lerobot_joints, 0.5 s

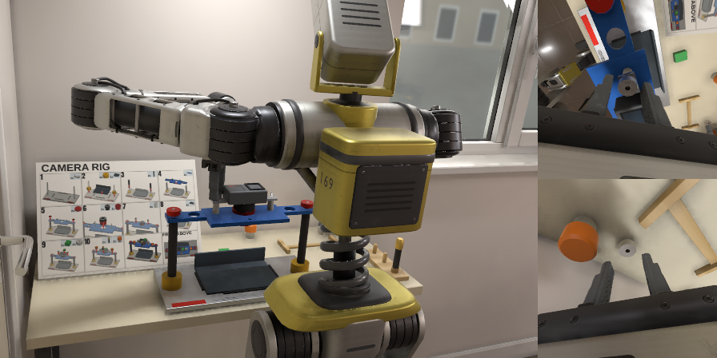R joints 70 31 -102 40 -65 50 123, 594 -283 49, 20 28 -94, -82 57 0, 40. L joints 93 51 -94 128 -89 87 -44, 335 162 261, 0 -1 -100, 85 -52 0, 39. Torso joints 478. Base. Camera -772 477 668, 88 -36 -30, -35 -93 8
{"right_j1.pos": 69.8, "right_j2.pos": 31.2, "right_j3.pos": -101.9, "right_j4.pos": 39.6, "right_j5.pos": -65.0, "right_j6.pos": 49.9, "right_j7.pos": 122.9, "right_grip.pos": 37, "left_j1.pos": 93.1, "left_j2.pos": 50.7, "left_j3.pos": -94.0, "left_j4.pos": 128.1, "left_j5.pos": -89.1, "left_j6.pos": 87.3, "left_j7.pos": -43.9, "left_grip.pos": 36, "t1.pos": 478.3, "forward.pos": 0.0, "left.pos": 0.0, "turn_left.pos": 0.0}

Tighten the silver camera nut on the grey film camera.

{"right_j1.pos": 69.4, "right_j2.pos": 30.8, "right_j3.pos": -101.7, "right_j4.pos": 38.7, "right_j5.pos": -64.7, "right_j6.pos": 49.9, "right_j7.pos": 122.3, "right_grip.pos": 37, "left_j1.pos": 93.4, "left_j2.pos": 50.5, "left_j3.pos": -94.7, "left_j4.pos": 128.3, "left_j5.pos": -89.7, "left_j6.pos": 86.7, "left_j7.pos": 7.1, "left_grip.pos": 26, "t1.pos": 480.9, "forward.pos": 0.0, "left.pos": 0.0, "turn_left.pos": 0.0}
